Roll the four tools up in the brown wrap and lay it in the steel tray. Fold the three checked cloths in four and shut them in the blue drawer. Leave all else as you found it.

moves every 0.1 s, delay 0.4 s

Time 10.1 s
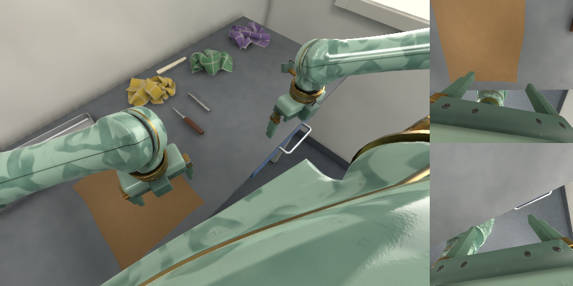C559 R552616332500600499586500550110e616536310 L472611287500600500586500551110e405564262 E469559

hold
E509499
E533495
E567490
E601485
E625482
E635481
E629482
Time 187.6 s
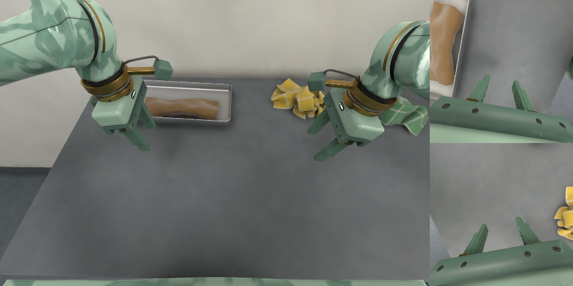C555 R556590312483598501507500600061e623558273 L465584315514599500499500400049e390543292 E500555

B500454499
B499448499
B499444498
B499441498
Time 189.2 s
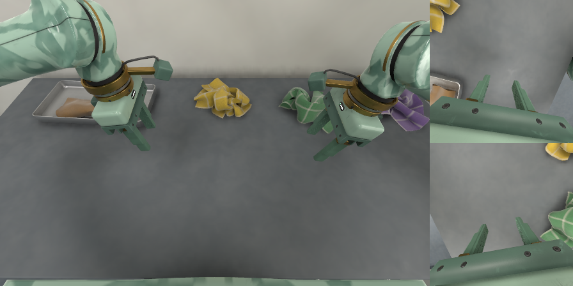C555 R556590312482598501507500600061e622558273 L465584315514599500499500400049e390543292 E500555

R496500504499507499497 L505502509500493501500
R492501508499514499496 L509504520499486502500
R491502511499517499500 L512505526499482502500
R491502510499517499500 L513505525499482501497
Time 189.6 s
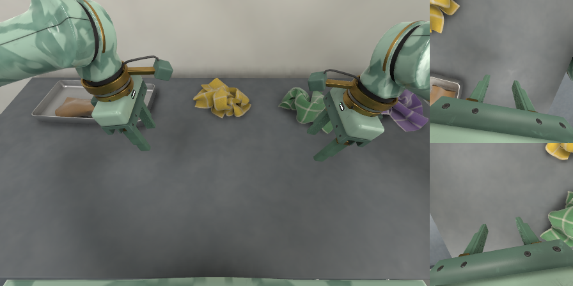C555 R556590312483598501507500600061e623558273 L465584315514599500499500400049e390543292 E500555

R491501509498517499500 L512504524499482501500
R491501510498517499496 L512504524500482502500
R491501510499517499500 L512505525500482502500
R491501510499517498500 L513505525500482502500
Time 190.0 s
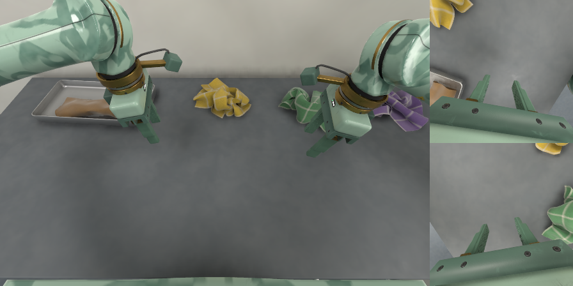C555 R554591314484599503523501597057e621558276 L468585321512599501515499401049e395542296 E500555

R491501510499517498500 L512504524499482501500
R491502510498517499496 L512504524499482501497
R491502510498517499500 L512505525500482502500
R491502510499517499500e488499511 L512505525500482502500
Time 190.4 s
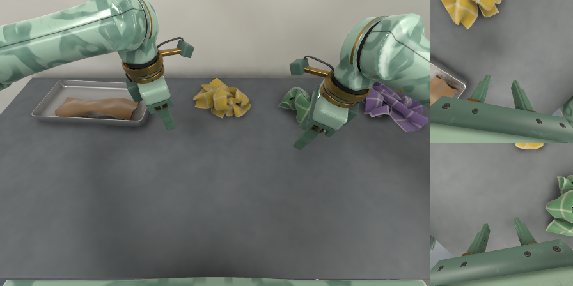C555 R550591319487599503546503589053e617557281 L473587332509600502540498408046e403541301 E500555

R490501509499517499500e488500510 L512505524500482502500
R491502509499517499497 L512505524500482501500
R491502510499517499500 L512505524500482501500
R491502510499517499500 L512506524500483502497
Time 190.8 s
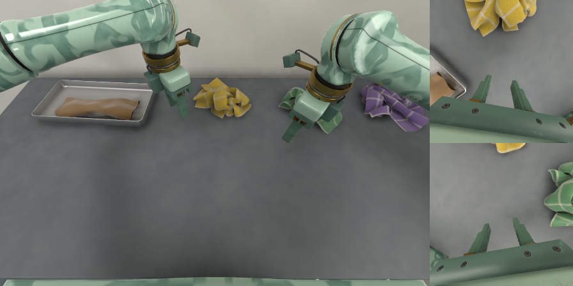C555 R546592323491600503567504575049e613555286 L478589342506600502562498422043e413539305 E500555

R491502509498517499500 L512507524500483502500
R491502509498517499496 L512509524500483502497
R491502509499517499500 L511512525500485501500
R491502510499517498500 L511516524500489501500
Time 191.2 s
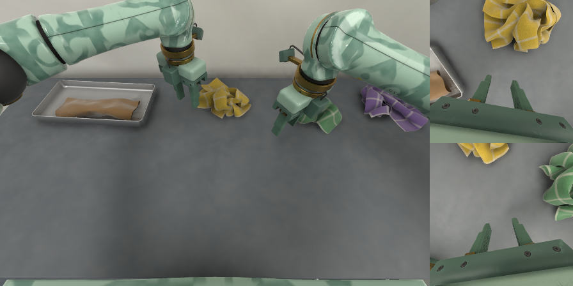C555 R542594328494600504583503556046e608554291 L483592352503600501580498440043e424539308 E500555

R491503509499517498500 L509521519501494500500
R491502509499517499496 L506523512501498500500
R491502509499517499500 L502515507
R491501509499516499500
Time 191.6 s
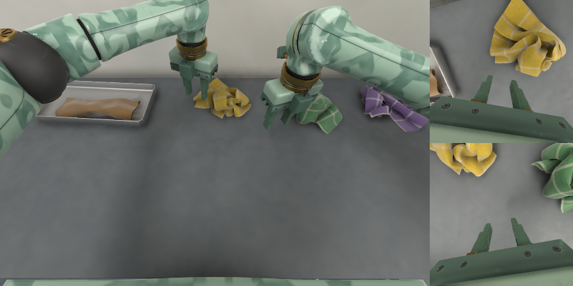C555 R538595332496600502594503533042e603552295 L488596362500600500592500461039e439540310 E500555

R495501505499510499500 L500500500
hold
hold
hold
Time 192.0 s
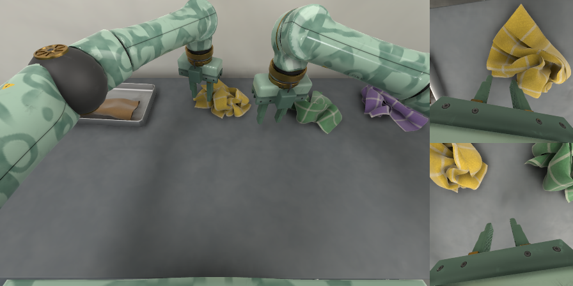C555 R535596336499600501600501509038e598549299 L491604368500600499594500466039e450544309 E500555

hold
L500507500
L500514499
L500518499
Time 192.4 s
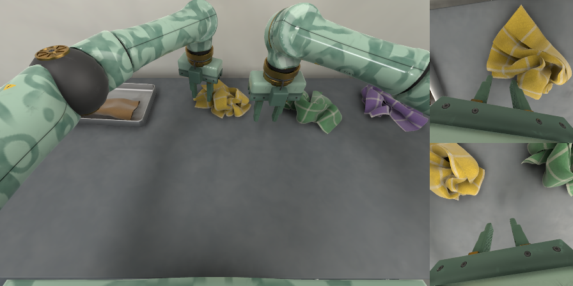C555 R534597337500600500600500500038e596549300 L491605368500600500594500466039e450544309 E500555

L500516500
L500512500
L500507499500500500497
L500504499
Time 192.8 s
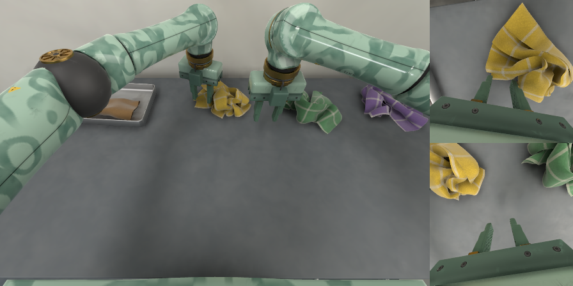C555 R534597337500600500600500500038e596549300 L491608368500600500594500466038e450546309 E500555

L500503500
hold
hold
hold
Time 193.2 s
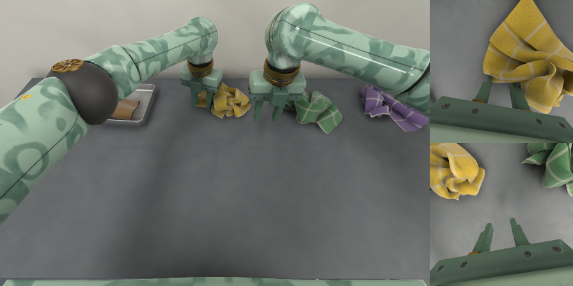C555 R534597337500600500600500500038e596549300 L491613368500600500594500466035e452549308 E500555

L500502499500500500497
hold
hold
hold
L499502500500500501494
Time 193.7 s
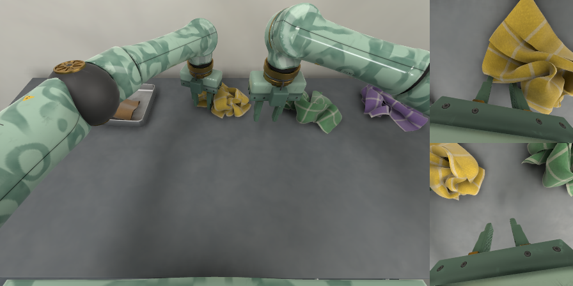C555 R534597337500600500600500500038e596549300 L491613368500600500594500466035e452549308 E500555

hold
hold
L499502499500500500500
L499502499500500500495
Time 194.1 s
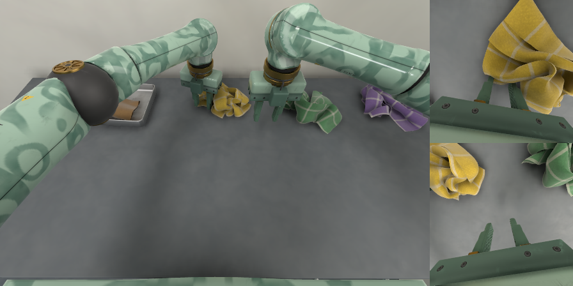C555 R534597337500600500600500500038e596549300 L491613368500600500594500466027e452549308 E500555

hold
hold
hold
L499502500500500501495
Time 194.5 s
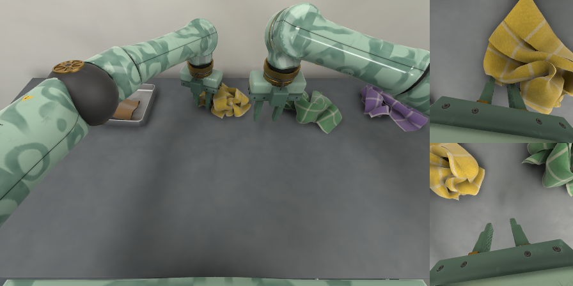C555 R534597337500600500600500500038e596549300 L491613368500600500594500466022e452549308 E500555

hold
hold
hold
L499502499500500500494
hold
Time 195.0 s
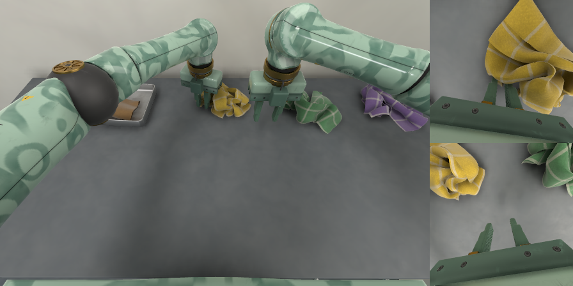C555 R534597337500600500600500500038e596549300 L491613368500600500594500466017e452549308 E500555

hold
hold
L500502499500500500494
L500502499500500500494
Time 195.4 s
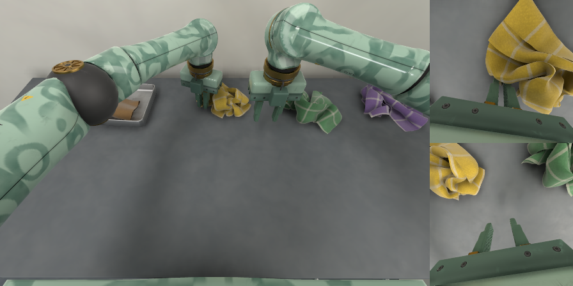C555 R534597337500600500600500500038e596549300 L491613368500600500594500465011e452549308 E500555

hold
hold
hold
hold
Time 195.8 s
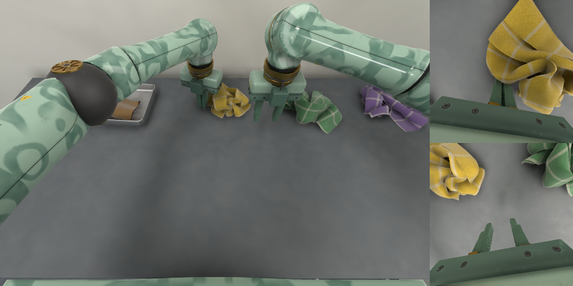C555 R534597337500600500600500500038e596549300 L491613368500600501594500465003e451549308 E500555

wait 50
L498497499
L494492499499499500500
L486492498499498500500
L480495496500496500500
L475497495500495500500
L474498495500495500500
L474498495499495500500
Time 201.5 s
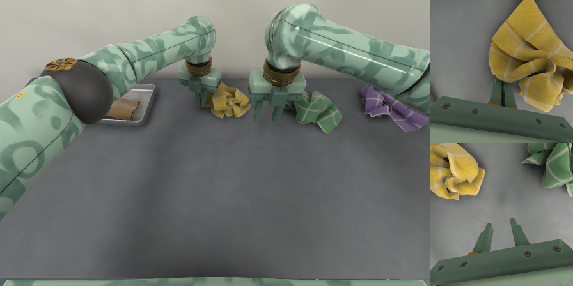C555 R534597337500600500600500500038e596549300 L490612368500600500594500466003e450549308 E500555

L475498494499495500500
L475497494500496500500
L476498495500496500500
L485498497
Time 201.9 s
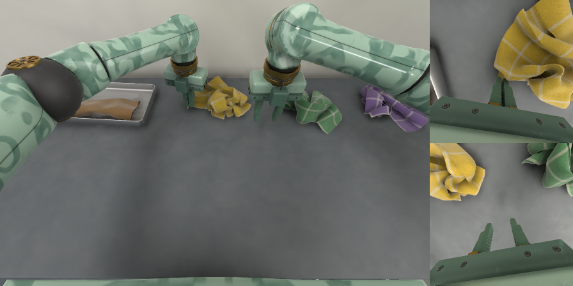C555 R534597337500600500600500500038e596549300 L480610367500600501596500473003e438548309 E500555

L495499499
hold
hold
L500500499
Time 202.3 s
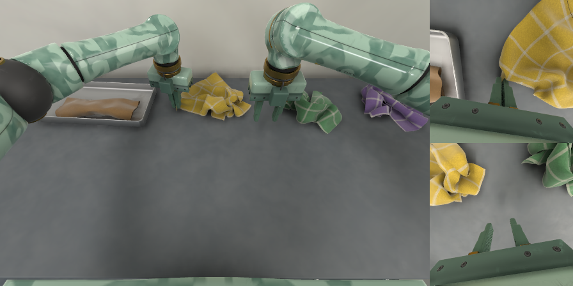C555 R534597337500600500600500500038e596549300 L470610365500600501598500479003e426548308 E500555

hold
L496497501500499500500
L487493504500497500500
L481489507500497500500
L479489507500497500500
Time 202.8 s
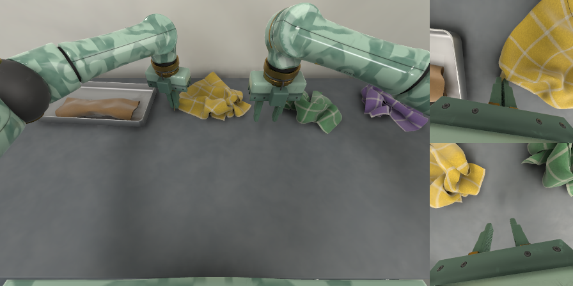C555 R534597337500600500600500500038e596549300 L469610365500600500598500479003e425548308 E500555

L479488507500497500500
L479488508500496500500
L483491506
L492496503
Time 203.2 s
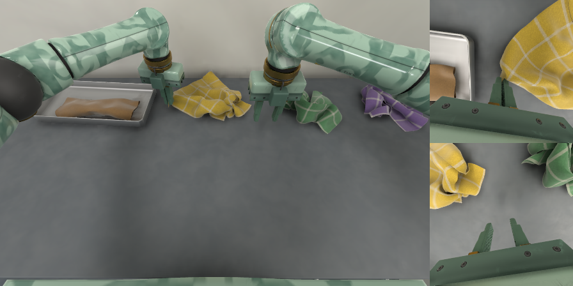C555 R534597337500600500600500500038e596549300 L464607367500600500598500482003e423546308 E500555

hold
hold
L500499499
hold
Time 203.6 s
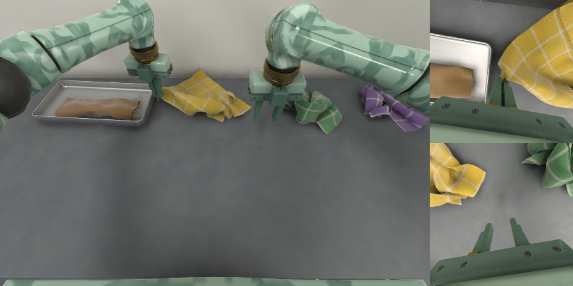C555 R534597337500600500600500500038e596549300 L456603370500600500599500486003e420544307 E500555

R493501502500501500500e493505503
R481505505500503500500
R470508507500505500500
R465508508500505500500
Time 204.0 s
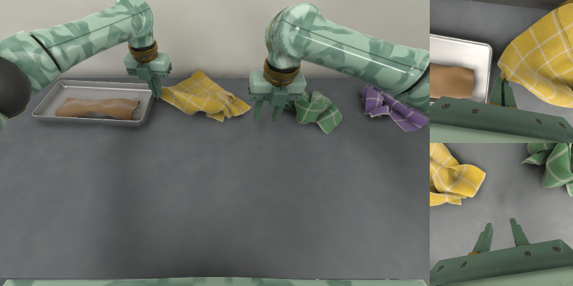C555 R534597337500600500600500500038e596549300 L456603370500600500599500486003e420544307 E500555

R464509508500505500497
R464510509501506501497
R464512510501506501500
R466513511501505500500
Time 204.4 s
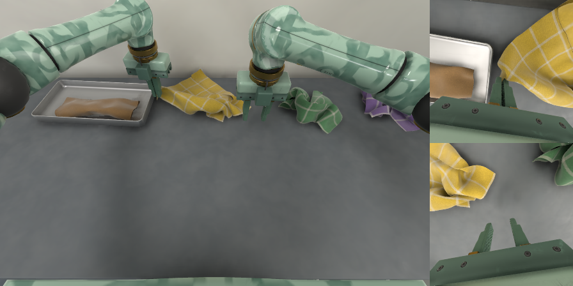C555 R525599339500600500600500495038e589550302 L456603370500600500599500486003e420544307 E500555

R470515513500505500500
R476516514500505501500
R485516516501504501500
R495513518501504500500
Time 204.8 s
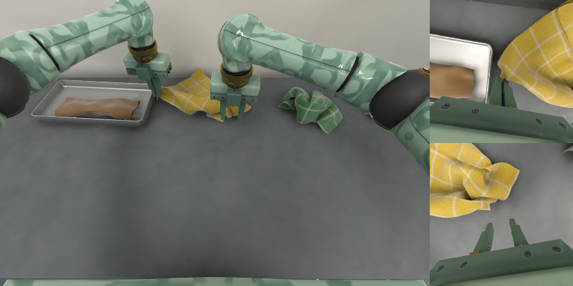C555 R510603344500600500599500487035e575552306 L456602370500600500599500486003e420544307 E500555

R500510515501503500500
R501507508
R501505502
R501504500
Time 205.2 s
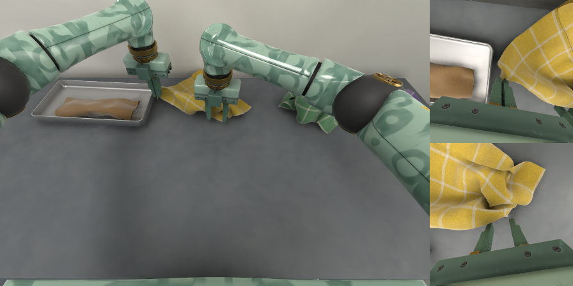C555 R502610350500600499598500481035e561554307 L456603370500600500599500486003e420544307 E500555

R500504499
R500504499
R500503499
hold
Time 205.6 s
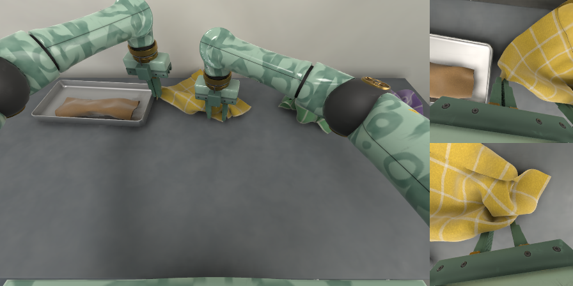C555 R502613353500600500598500479035e558556307 L456602370500600500599500486003e420544307 E500555

hold
R500502500500500500492
hold
hold
hold
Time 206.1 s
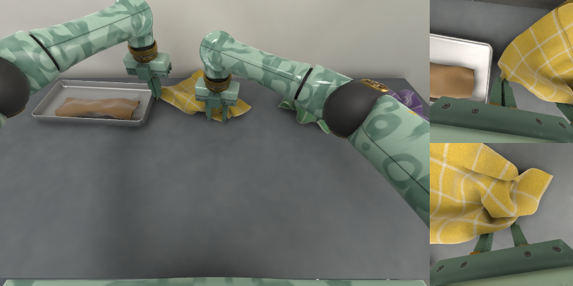C555 R502614353500600500598500479035e558556307 L456602370500600500599500486003e420544307 E500555

R501502499500500500495
hold
hold
hold
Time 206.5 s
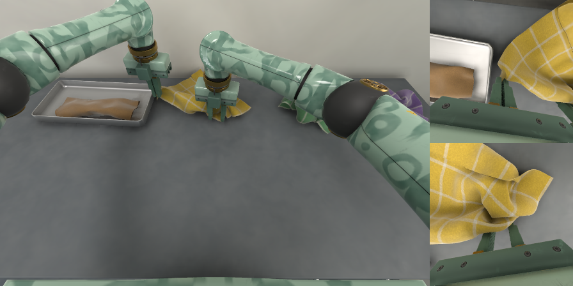C555 R502614353500600500598500479027e558556307 L456603370500600500599500486003e420544307 E500555

R500502499499500500495
hold
hold
hold
R500502499500500500494
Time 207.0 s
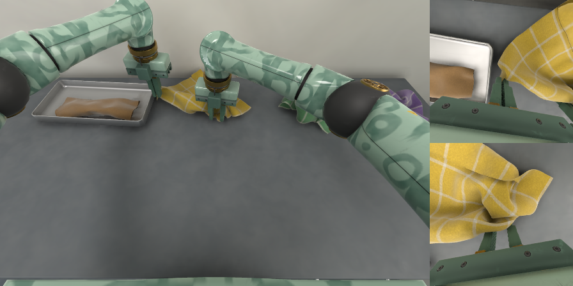C555 R502614353500600501598500479022e558556307 L456603370500600500599500486003e420544307 E500555

hold
hold
hold
R501502499500500500494
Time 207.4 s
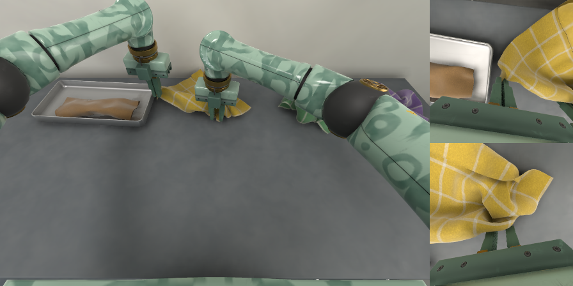C555 R502614353500600500598500479012e558556307 L456602370500600500599500486003e420544307 E500555

R501502499500500500494
hold
hold
hold
hold
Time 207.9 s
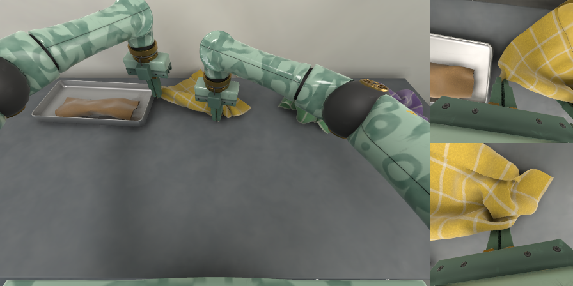C555 R502614353500600500598500480003e558556307 L456602370500600500599500486003e420544307 E500555

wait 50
R507485497501499500500 L504493494501499500500e494492499
R514468494502498500500 L509485489502498500500
R519456492503498500500 L511479482503498500500
R519455491502498500500e527480502 L512479477503499500500
R518457492502498500500 L511478473503498500500
R517462491502498499500 L511475470502498500500
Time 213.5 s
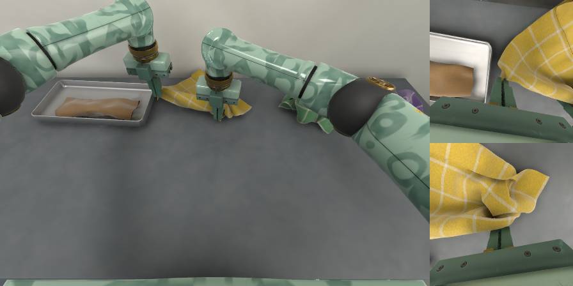C555 R504610352500600501598500481002e560556306 L457601368500600501599500487003e419543307 E500555

R517466489502498499500 L511472468502498499500
R516468488502497499500 L512470467502499499500
R516469486502497499500 L513471468502499500500
R515469484502498500500 L513471470502498500500
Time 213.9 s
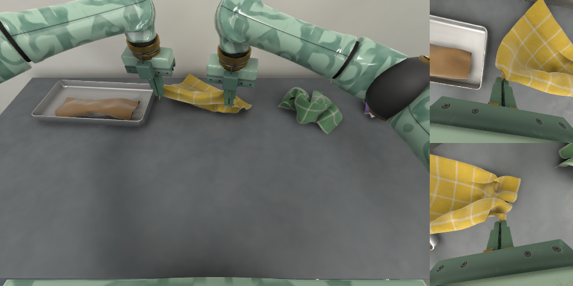C555 R511593349500600506599501483002e571547308 L462592359500600506599501489003e412537305 E500555

R514469482502498500500 L513470473502498500500
R513469480503498499500 L513469476502498500500
R512469478503497499500e517479493 L512469477
R511469477502497500500e516479492 L511469477502498500500
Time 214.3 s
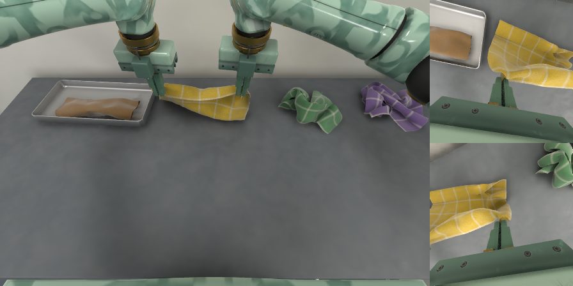C555 R518580344500600509599501487002e580539307 L467580346500599510600501491003e406529302 E500555

R509468477502498500500e513477492 L508469478502498500500
R506467476502498499500 L506468478502498500500
R503467476502497499500 L503467478502499499500
R501466477502497499500 L502467478503499499500
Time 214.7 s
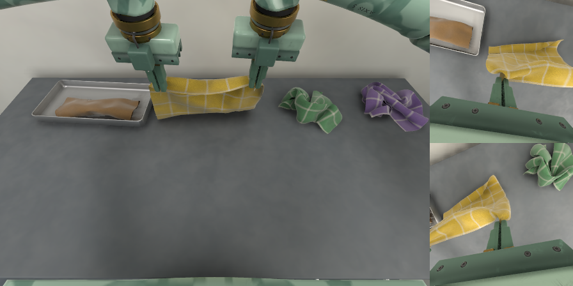C555 R523568336500599514600501491002e588530304 L472568336500599513600501494003e406519300 E500555

R501466477502498500500 L501467478503498500500
R501467477502498500500 L500468478502498500500
R501469479503498500500e502477490 L500470480502498500500
R500472481503497499500 L500472482502498500500
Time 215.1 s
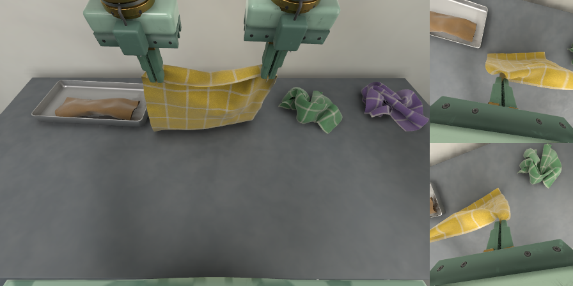C555 R525555327500598518600501494002e593519300 L474554327501598518600500496003e406508297 E500555

R499476483502497499500 L500476484502498500500
R500480486502498500500 L501480486502499500500
R500488492 L500488492
L500496497501500500500
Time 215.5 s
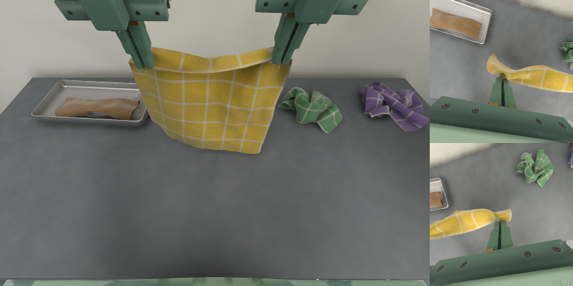C555 R525541318500598522600501497002e595508296 L474542318500598522600500499003e405498291 E500555

hold
L500500500
hold
R500499498
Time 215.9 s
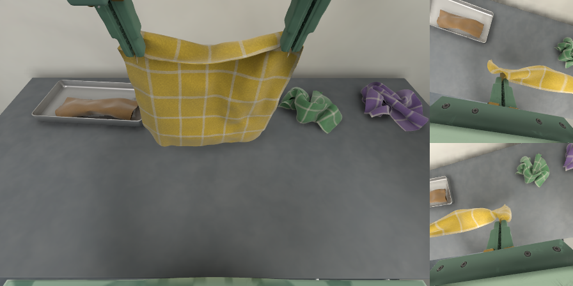C555 R525535314500597524600501500002e595502293 L474535314500597524600500500003e405492286 E500555

hold
hold
E500493
E500473
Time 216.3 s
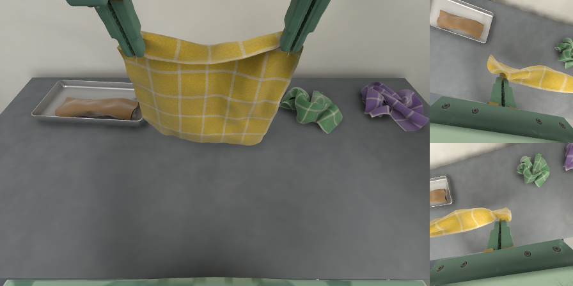C555 R525535314500597524600500500002e595502293 L474535314500597524600500500003e405492286 E500555

E500450
E500438
E500449
hold
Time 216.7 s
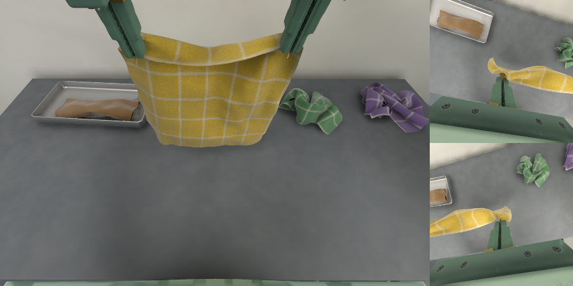C554 R525535314500597524600500500002e595502292 L474535314500597524600500500003e405492286 E500554

hold
hold
hold
hold
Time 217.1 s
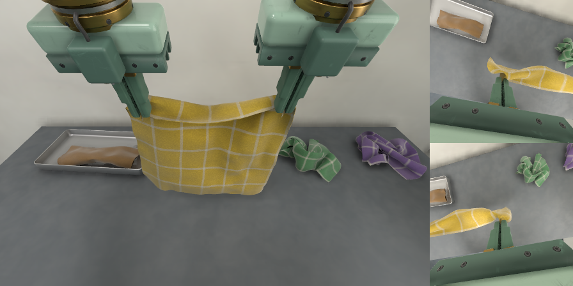C541 R525539311500597524600500500002e595506289 L474539311500597524600500500003e405496283 E500542

hold
hold
hold
hold
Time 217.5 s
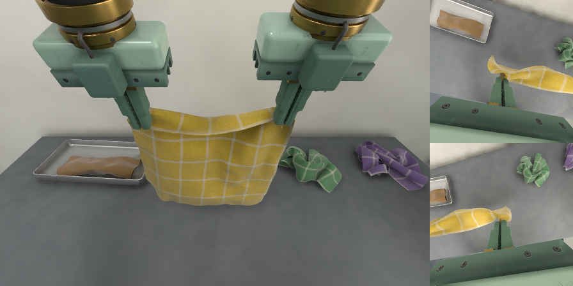C540 R525540311500597524600500500002e595506289 L474540310500597524600500500003e405496282 E500540

hold
hold
hold
hold
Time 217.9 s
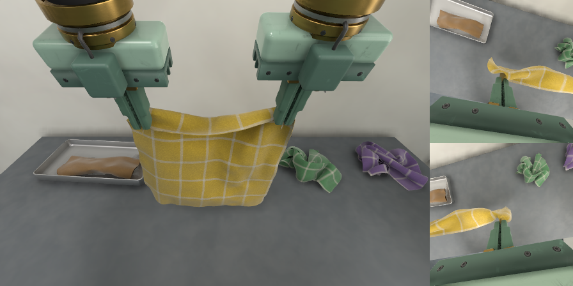C540 R525540311500597524600500500002e595506289 L474540310500597524600500500003e405496282 E500540

hold
hold
hold
hold
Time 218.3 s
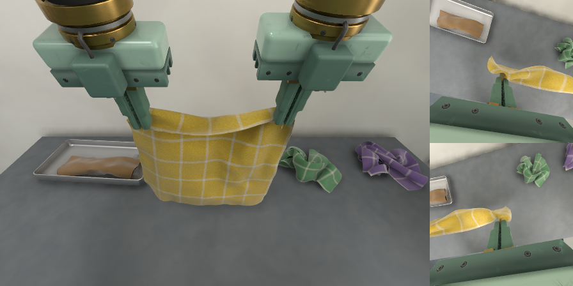C540 R525540311500597524600500500002e595506289 L474540310500597524600500500003e405496282 E500540

hold
hold
hold
hold
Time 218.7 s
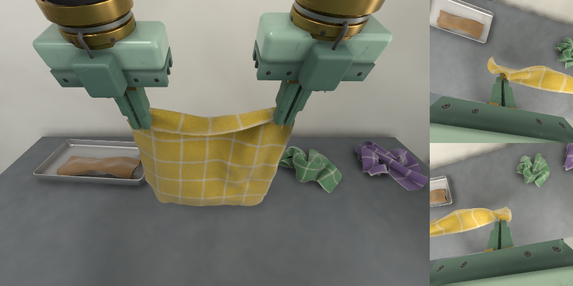C540 R525540311500597524600500500002e595506289 L474540310500597524600500500003e405496282 E500540

hold
hold
hold
hold
E499500
